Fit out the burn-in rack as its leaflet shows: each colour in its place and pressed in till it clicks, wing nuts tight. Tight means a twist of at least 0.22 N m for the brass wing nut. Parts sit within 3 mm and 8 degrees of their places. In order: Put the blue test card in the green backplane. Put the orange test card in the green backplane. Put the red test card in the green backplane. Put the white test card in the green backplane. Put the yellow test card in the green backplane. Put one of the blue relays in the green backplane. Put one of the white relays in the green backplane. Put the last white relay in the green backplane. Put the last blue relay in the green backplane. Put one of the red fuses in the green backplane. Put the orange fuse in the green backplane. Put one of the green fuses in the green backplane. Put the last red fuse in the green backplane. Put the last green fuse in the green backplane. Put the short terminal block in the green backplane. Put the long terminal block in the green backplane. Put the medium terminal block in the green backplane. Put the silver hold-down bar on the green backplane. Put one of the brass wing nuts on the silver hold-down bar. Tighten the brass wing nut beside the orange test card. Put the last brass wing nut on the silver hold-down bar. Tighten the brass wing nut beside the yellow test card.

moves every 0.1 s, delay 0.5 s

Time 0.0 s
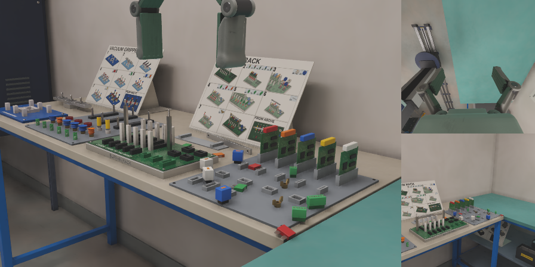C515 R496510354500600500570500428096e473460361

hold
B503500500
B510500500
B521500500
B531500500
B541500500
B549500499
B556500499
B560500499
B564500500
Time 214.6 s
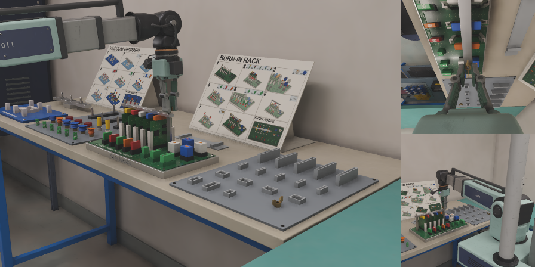C515 R477561566505600495572500569013e454507555

R497502499503562497500
R497502499503561497500
R497502500503553497512
R498502500501534498500
hold
R500501500500505500500
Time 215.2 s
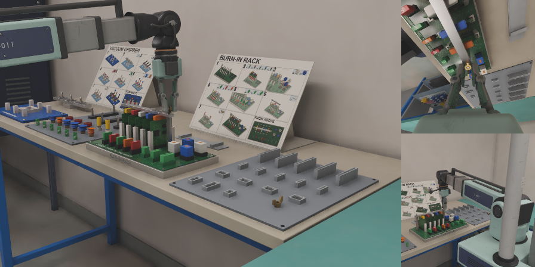C515 R476561566505600494598496521013e453507554

R500500500
hold
R500499500
R500494501502500501500
R501488502503500503500
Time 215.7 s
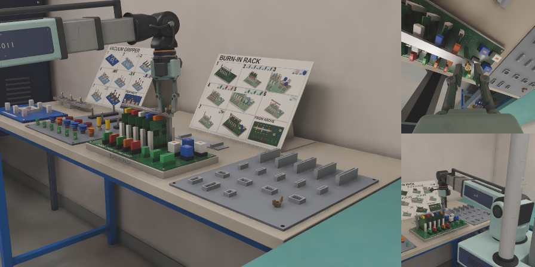C515 R476562566505600494596494473025e453507554

R501485503504500504500
R503485503504500503475
R507490501503500502500
R513495498
R516500496
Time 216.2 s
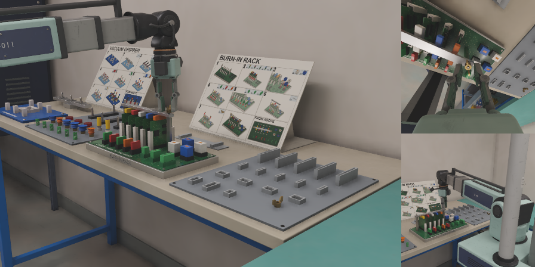C515 R476560566503600496596496472025e454505554

R515503496
R510506497
R505509499
R501509500
R500507499
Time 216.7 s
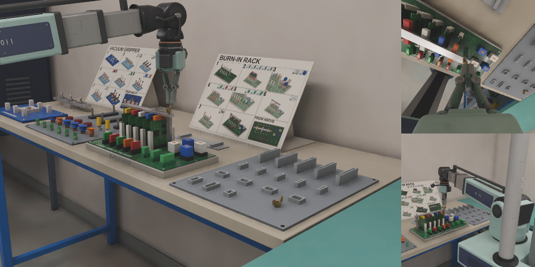C515 R480556566500600500596500472000e459502552

R499504496500498500500
R497502492500496500500
R490501488500493500500
R482500487500491500500
R474500493500489500500
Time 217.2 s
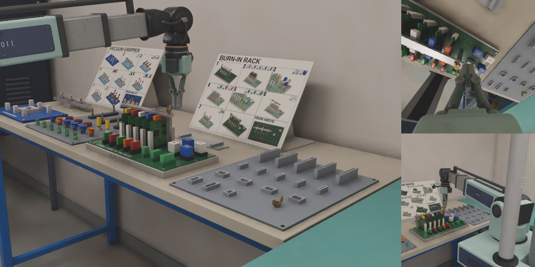C515 R482559565500600500596500472000e461505552

R469500502500487500500
R472500515500486500500
R481500525500486500500
R498500531500487500500
R511500530500487501500
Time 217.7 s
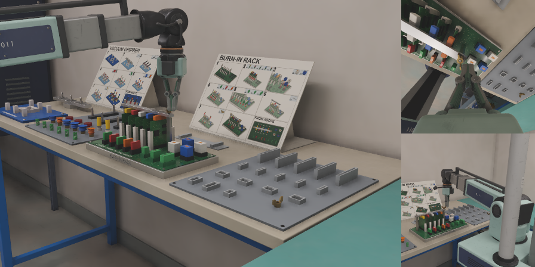C515 R477559561500600500598500483000e456505548

R524500521500487500500
R532500509500487500500
R533500494500486500500
R527500482500486500500
R513500472500487500500
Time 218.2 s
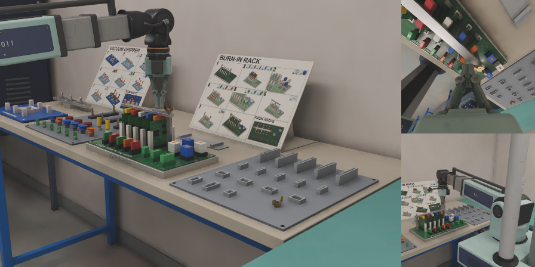C515 R471559571500600500600500504000e451505556

R499500468500487500500
R484501472500487500500
R473501481500486500500
R467500494500486500500
R468500508500486500500
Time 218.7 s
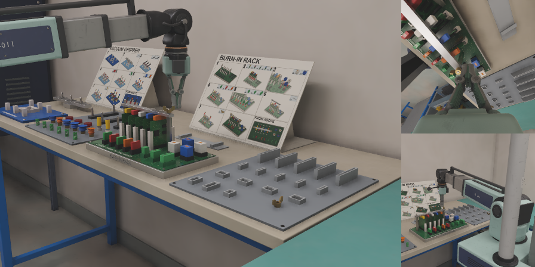C515 R483559568500600500597500525000e462505555

R478500522500487500500
R490500530500487500500
R506500531500487500500
R519500527500487500500
R529501516500487500500
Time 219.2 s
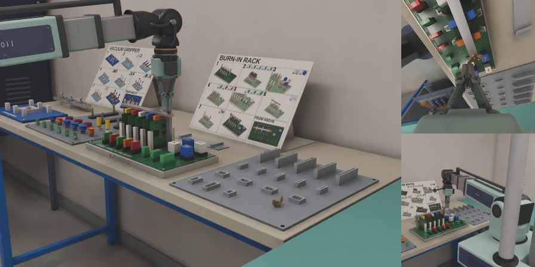C515 R472560562500600500589500545000e452505548

R533501504500486500500
R528500487500486500500
R520500476500487500500
R505500468500487500500
R491500468500487500500
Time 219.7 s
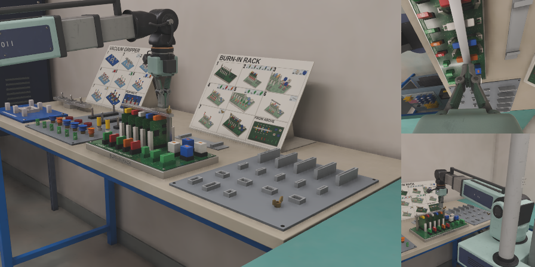C515 R475560574500600500578500563000e455505559

R478500475500486500500
R470500485500486500500
R469500502500487500500
R473500516500487500500
R484500528500487500500
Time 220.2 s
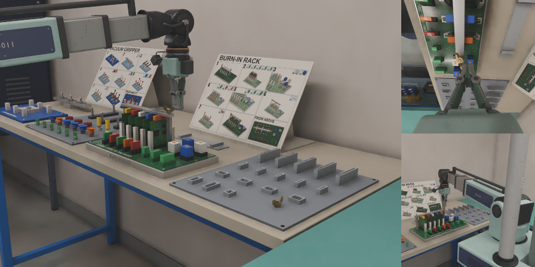C515 R481560564500600500563500578000e461505551

R498500533500486500500
R513501531500486500500
R523501524500486500500
R530500508500487500500
R531500494501487500500
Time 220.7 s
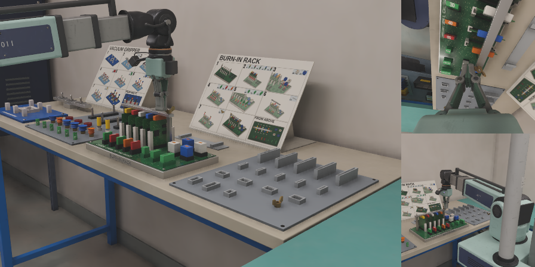C515 R470560565500600500545500589000e450506551

R524500480501487500500
R513501471500487500500
R498500467500487500500
R486500469500486500500
R474500481500486500500
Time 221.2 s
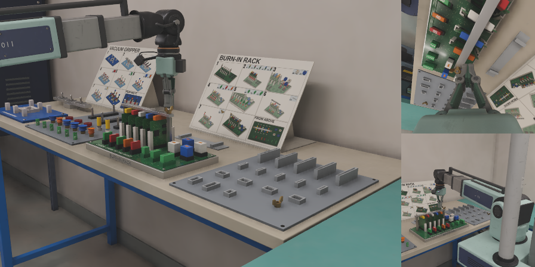C515 R479560573500600500525500597000e459505558

R469500495499487500500
R470500510499487500500
R478500523500487500500
R491500531500486500500
R504500533500486500500
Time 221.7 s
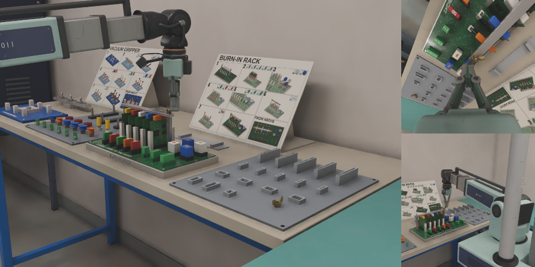C515 R478560561500600501504499600000e457506547

R517500525500487500500
R523501515500489500500
R521501505501491500500
R516500499501494500500
R508495497500496500500
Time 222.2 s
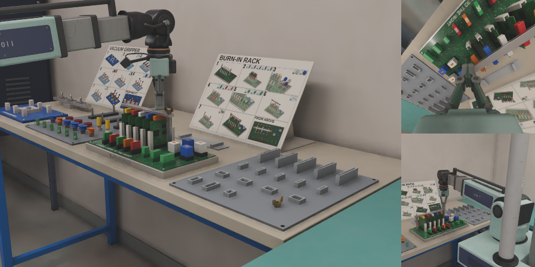C515 R470560570500600500483500598000e451506555

R503490497
R499489495
R496491490500500500540
R494495486500500500540
R494499484500501500540
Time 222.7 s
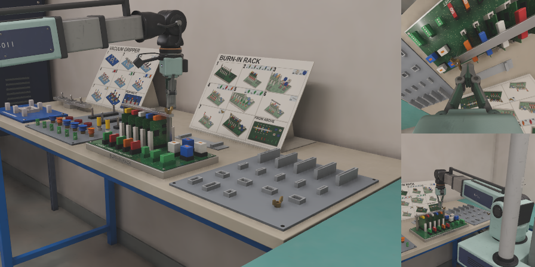C515 R478560573500600500470500595000e458505558

R496501488500501500540
R498501494
hold
hold
hold
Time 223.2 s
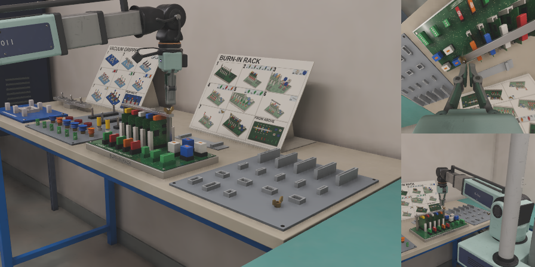C515 R476556569500600500469500595025e456503554

hold
R500505500
R500511500
R500515500
R500515500
R500510500
R500505500500500500460
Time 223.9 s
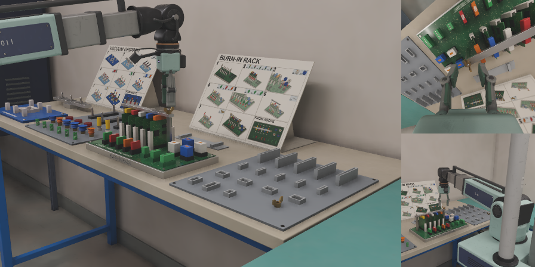C515 R476557567500600500470500595044e456503553

R500501500500500500460
R500500500500500500460
R500500500500500500462
hold
hold
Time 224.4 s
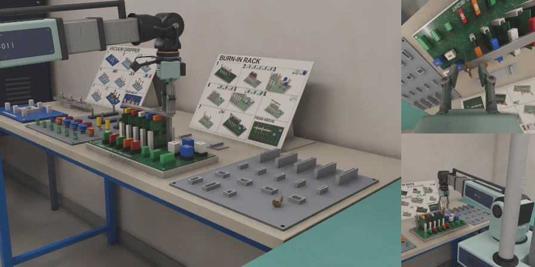C515 R476562567500600500470500595044e456508553

R500500500500502500500
R500500500500513500500
R500500500500528500500
R500500500500547500500
R500500500500560500500
R500500500500568500500
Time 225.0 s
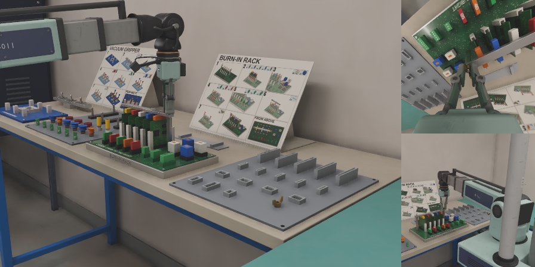C515 R476562567500600500470500595012e456508553

R500500500500571500500
R500500500500571500500
R500500500500571500500
R500500500500571500500
R500500500500570500500
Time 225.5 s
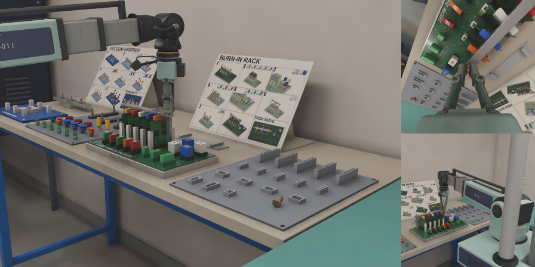C515 R476562567500600500530500595012e456508553

R500500500500561500500
R499500499500548500500
R499500500500530500500
hold
hold
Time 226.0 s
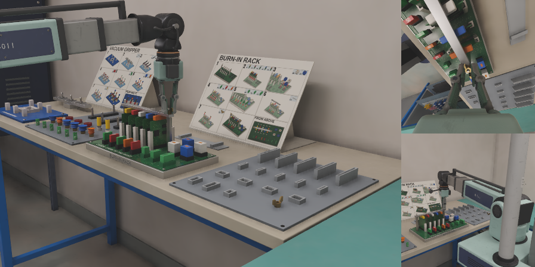C515 R476562567500600500599500515012e456508553

hold
hold
R499500500500502501531
hold
hold
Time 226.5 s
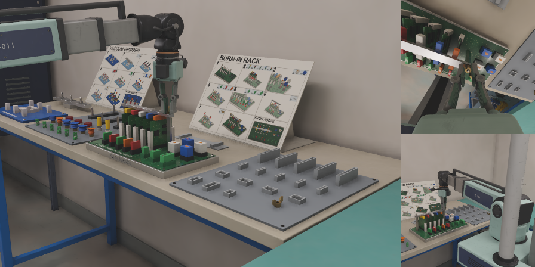C515 R476562567500600500593500462012e455508553

hold
hold
hold
R501494500
R500484500
R504476494
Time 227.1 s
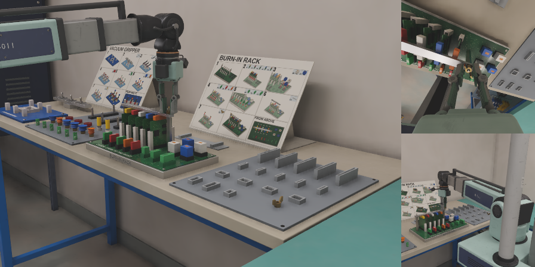C515 R476562567500600500592500461041e455508553

R511473483500502500500
R521482470500503500500
R529498459500505500500
R533512452499506500488
R535518449499506500500
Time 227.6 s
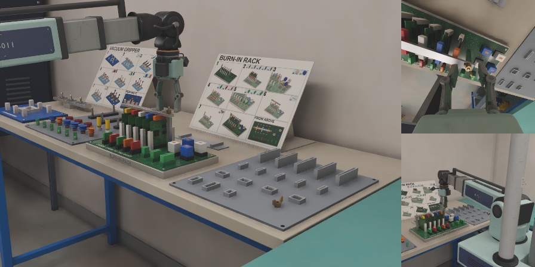C515 R476559567500600500592500461043e456504552

R536519449500506499500
R536519449500506499500
R535519449500506500500
R535519449499506500500
R535519449499506500500
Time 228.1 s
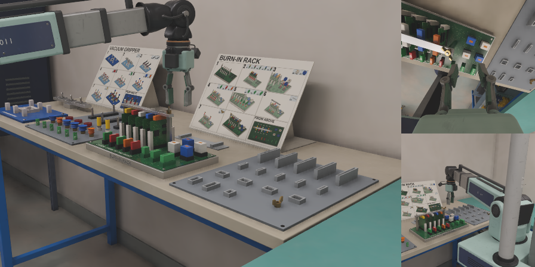C515 R487556551499600500589501455042e467503538

R535518449499506499500
R535519449500506499500
R535519449500506499500
R536519449499506500500
R536519449499506500500
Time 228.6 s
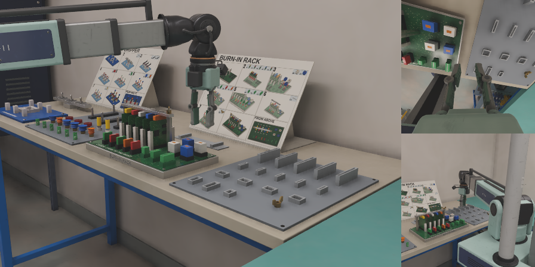C515 R503565528499600500585501447031e481510518

R536519450499506500500
R535518449500506499500
R534518450500506499500
R533518451500506500500
R530516458499505500500
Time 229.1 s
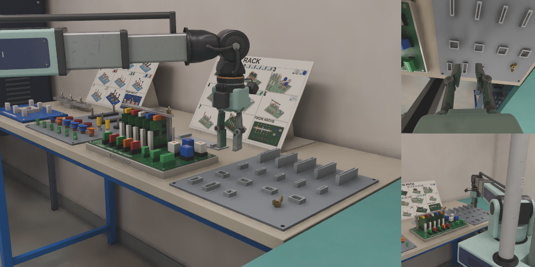C515 R519574505500600500579500439031e496518499

R523512467499504500500
R515508479
hold
R502501497
R500500500
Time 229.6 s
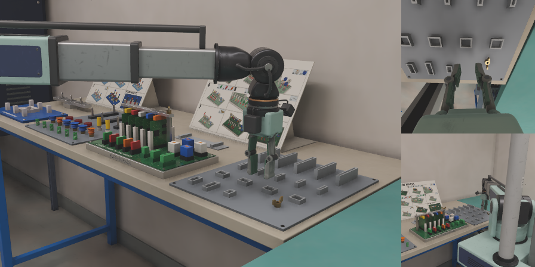C515 R535582482500600501573501432031e512525480

hold
hold
R499508500500501500500
R499517500
R499522500
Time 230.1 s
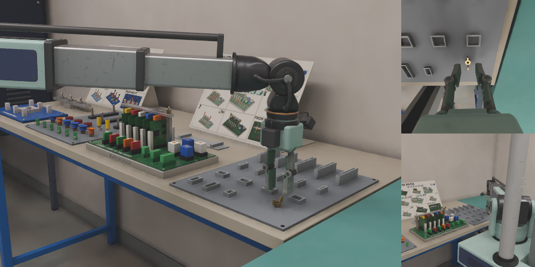C515 R540585475500600500571500430031e515527475

R500521500
R500513500
R500506500
hold
R500500500500500500468
hold
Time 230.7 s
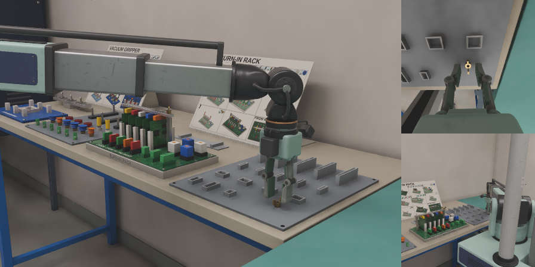C515 R540591475500600500570500429031e515532475

hold
hold
hold
hold
hold
hold
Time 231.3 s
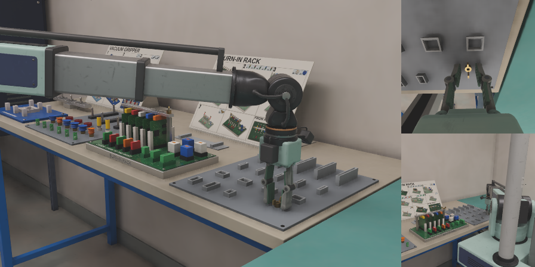C515 R540593475500600500570500429020e515534475

R498489502
R496478506
R486471518500498500500
R475471531500496500500
R466476543500495500500
R462478549500495500500
R461481550500495500500
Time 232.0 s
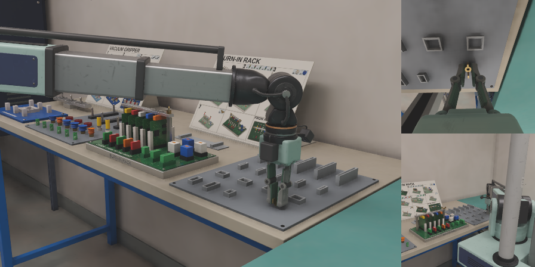C515 R539589475500600500570500429013e514531476

R461482551501494500500
R461482551501494501500
R461482551501494501500
R461482551501495500500
R461482551501495500500
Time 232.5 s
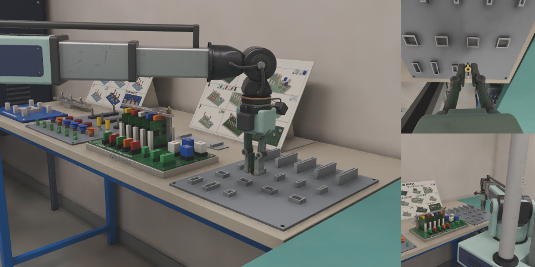C515 R525578494500600499575499434013e500521492

R460482551501495500500
R461482551501494501500
R461482551501494501500
R461482551501494501500
R461482551500494500500
